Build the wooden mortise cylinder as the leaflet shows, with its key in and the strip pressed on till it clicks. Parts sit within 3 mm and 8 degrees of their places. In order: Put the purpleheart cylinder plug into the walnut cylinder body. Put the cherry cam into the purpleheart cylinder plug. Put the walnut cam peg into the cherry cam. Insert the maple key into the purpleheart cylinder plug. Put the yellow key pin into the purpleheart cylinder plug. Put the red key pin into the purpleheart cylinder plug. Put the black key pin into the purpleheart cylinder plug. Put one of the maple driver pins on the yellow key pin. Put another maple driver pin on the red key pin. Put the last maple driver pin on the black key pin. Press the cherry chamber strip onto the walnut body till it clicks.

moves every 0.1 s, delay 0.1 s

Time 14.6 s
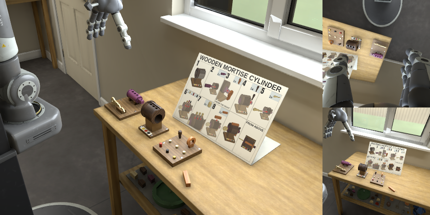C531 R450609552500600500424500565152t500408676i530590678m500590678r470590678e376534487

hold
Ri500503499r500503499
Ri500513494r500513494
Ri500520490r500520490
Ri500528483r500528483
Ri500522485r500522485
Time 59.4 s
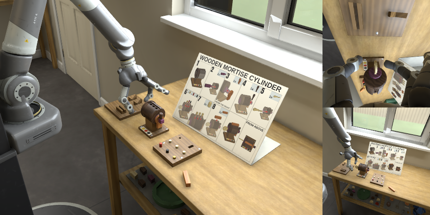C531 R477681549525596487578487561054t500451675i530624657m500529660r470621660e405541520

Rt500512487m500495500
Rt500509492m500496500
Rt500507497
Rt500506500
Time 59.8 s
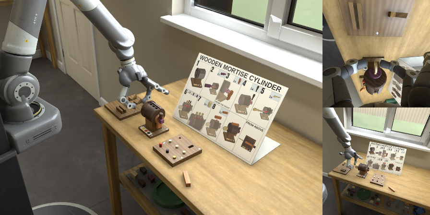C531 R477681549525596487578488561029t500467658i530624657m500519660r470621660e405541520

Rt500505501
Rt500507501
Rt500506500
R500499500t500506500
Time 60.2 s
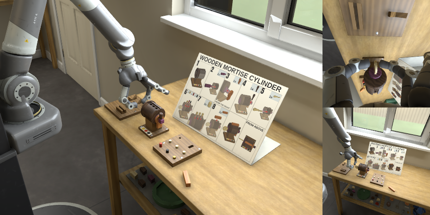C531 R477681549525596487578487561021t500473658i530624657m500517660r470621660e405541520

R499494501t500505500
R499489501t500501499m500498499
R502483494501500501500t500504497i500497503m500491496r500501499
R507478484501500502500t500501499i500501500m500498499r500503497
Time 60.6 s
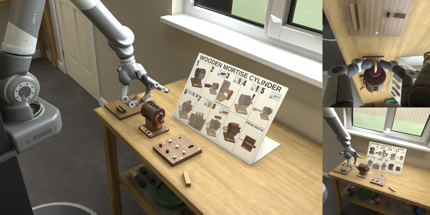C531 R477678549525596487578487561015t500479658i530624657m500517660r470621660e404541519

R514474472502500503500t500505498i500496504m500494497r500501499
R519474464502500503500t500501501i500501499m500505502r500505496
R522481458503500504500i500501499
R523491454503500504500
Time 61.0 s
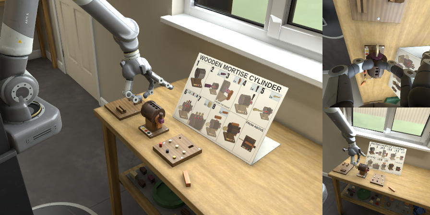C531 R483667536521597491579489561008t500481657i530623659m500513658r470622660e400537508

R523503453503500504500
R523511453502500504500m500501501
R523516454502500504500
R523519455503500504500
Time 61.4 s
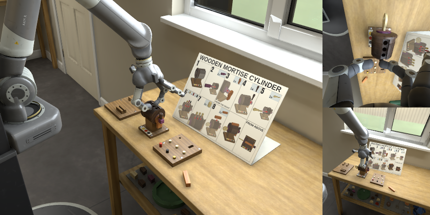C531 R494669516515599495579491560012t500481657i530624657m500517660r470625657e409540504

R522521456503500503500
R522521456503500503500
R521521456503500503500
R521522457502500503500
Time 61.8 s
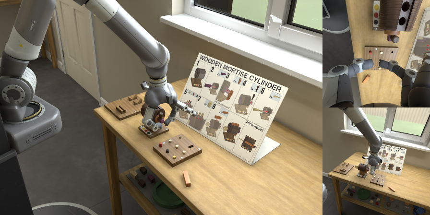C531 R502677499509600499580493560013t500481657i530624657m500517660r470625657e421544501

R519520462502500502500
R515517469502500502500
R509514481
R504512492
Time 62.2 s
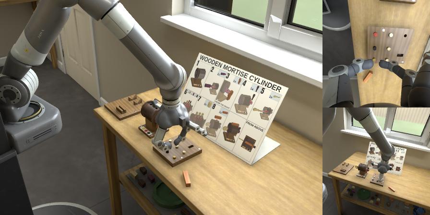C531 R511686481504600503580495560013t500481657i530624657m500517660r470625657e436553493

R501506499
R500502500500500500500
hold
hold
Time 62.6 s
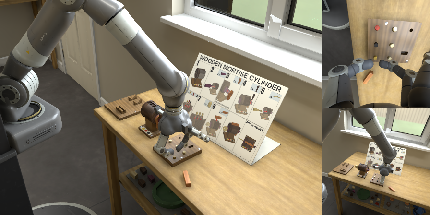C531 R512689480504600503580495560013t500481657i530624657m500517660r470625657e437554492

R500504500
R500510500
R500513500
R500511500t500504501m500496500
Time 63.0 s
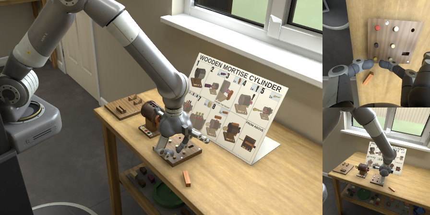C531 R512692480504600503580495560013t500481657i530624657m500517660r470625657e439555492

R499506500t500505501m500495500
Rm500495500
R500500500t500504500m500495500
Rt500499500m500495500
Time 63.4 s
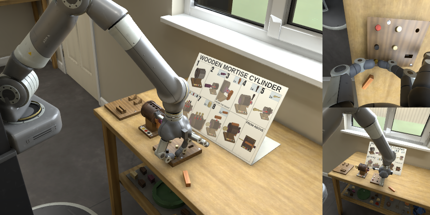C531 R512694480504600503580495560004t500485658i530624657m500512660r470625657e440556492

Rt500500499m500498499r500499501
Rt500502498i500495504m500496497r500496504
Rt500503498i500493506m500496497r500493506
Rt500504498i500493506m500495497r500492507
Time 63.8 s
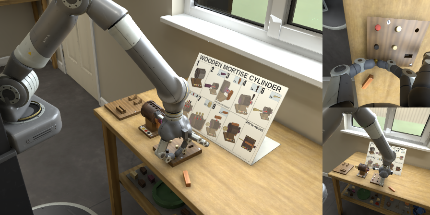C531 R512694480504600503580495560004t500484658i530622659m500511660r470623658e440556492

Ri500492506r500492506
Ri500492506r500495504
R500499500i500492506r500496503
R500494500i500492505r500496503
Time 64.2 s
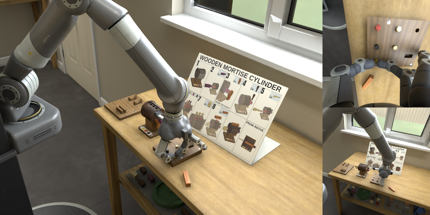C531 R512694480504600503580495560003t500484658i530614666m500511660r470614666e440556492

R499490501i500494504r500498501
R498489505
R496490510i500496502
R493486519i500497501r500496502
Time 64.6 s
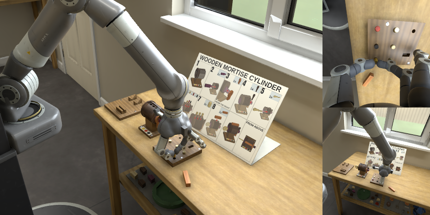C531 R511690481504600503580495560003t500484658i530606671m500511660r470610668e436554493

R489481528i500498501r500494503
R485476535i500497501r500494504
R484473539r500494503
R483472540
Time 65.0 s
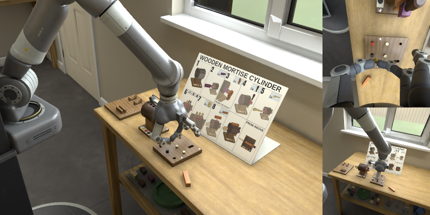C531 R507683492505600503580494560003t500484658i530603672m500511660r470605671e429549497

R483472540
R484473540r500498501
R483474541
R482478543
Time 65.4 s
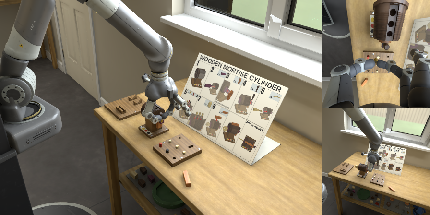C531 R498669512505600503580494560003t500484658i530600673m500511660r470600673e414541503

R483482543
R485489539
R487497531
R492502519
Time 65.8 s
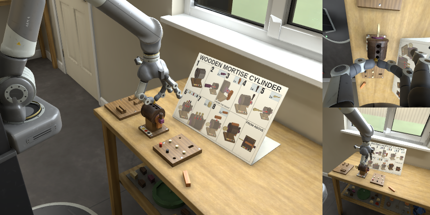C531 R491662530504600503580495560003t500484658i530600673m500511660r470600674e408539506

R496505509
R499504504
hold
R500500500
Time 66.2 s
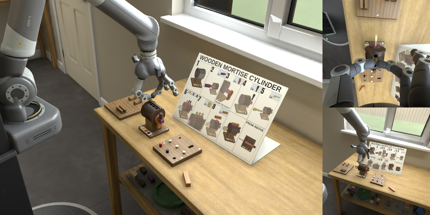C531 R489664534504600503580495560003t500484658i530600673m500511660r470600674e408539507

hold
hold
R500503500
R499506500500500501500
R499509500500500502500
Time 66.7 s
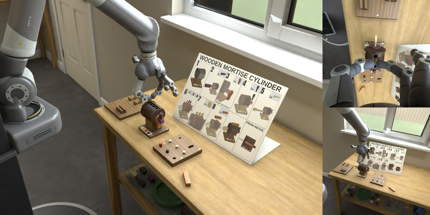C531 R489665534504600503580495560003t500484658i530600673m500511660r470600674e408540507

R500510501
R500508501
R500505500
hold
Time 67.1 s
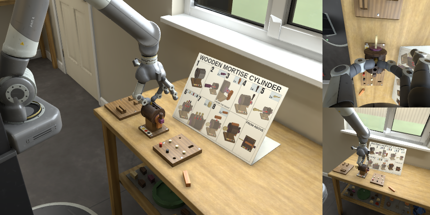C531 R489669534502600503580496560003t500484658i530600673m500511660r470600674e411541508

R500501500
hold
hold
Rt500503498m500497498
R500499499t500501499m500499499
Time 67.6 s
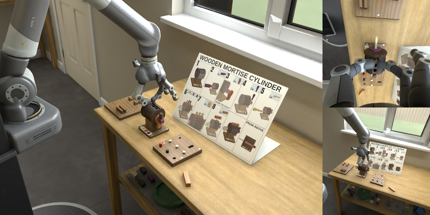C531 R489669534502600503580496560003t500484658i530600673m500511660r470600674e411541508

R500498500t500499500m500501500
R500498500t500497500m500502500
R500498500t500496500m500504500
R500498500i500511494m500505500r500511494
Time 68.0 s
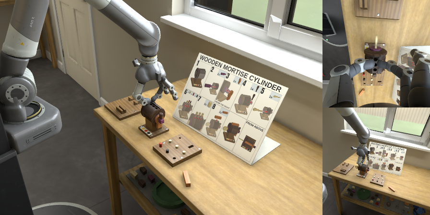C531 R489668534502600503580496560006t500483658i530600673m500512660r470600674e411541508

R500495499i500515491r500516490
R501492497i500516490r500516489
R503493489i500514490r500514489
R505496480i500510492r500510492
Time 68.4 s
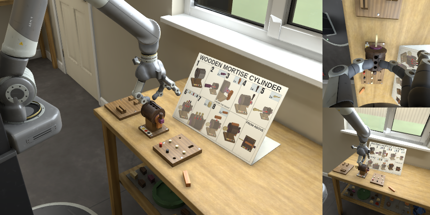C531 R489666533503600503580496560013t500481658i530616664m500517660r470615664e410540507

R508501469i500506495
R510506461i500503497r500504497
R511515458500501499500
R511522460
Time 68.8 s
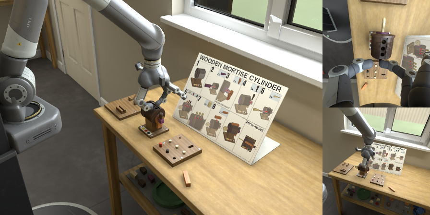C531 R493667518503600503580496560013t500481658i530624658m500517660r470624657e411540504

R510527463
R509530465
R508528469499500499500
R507524475
